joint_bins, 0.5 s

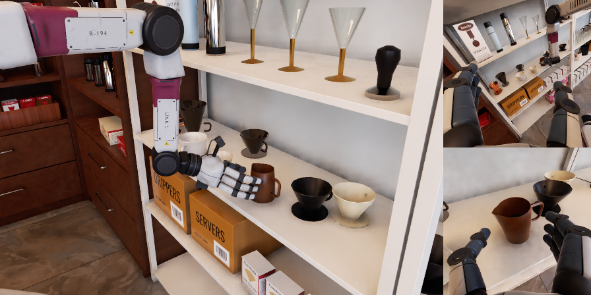R joints 95 38 3 96 30 72 85, 445 -637 68, 37 -85 -38, -92 -40 0, 96, tips 0 -58 145, 23 56 147, 0 56 147, -23 56 147. L joints 143 19 -8 126 -94 76 80, 460 119 404, 30 -95 -8, -88 -24 -41, 126, tips 0 76 145, 23 -74 147, 0 -74 147, -23 -74 147. Torso joints 297. Camera -433 -729 535, 91 17 -39, 17 -99 -2

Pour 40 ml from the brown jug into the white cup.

109 130 133 92 128 107 124 194 128 128 128 128 128 128 128 128 128 128 128 128 128 128 128 128 128 128 128 255 128 128 128 128 128 128 128 128 128 128 128 128 128
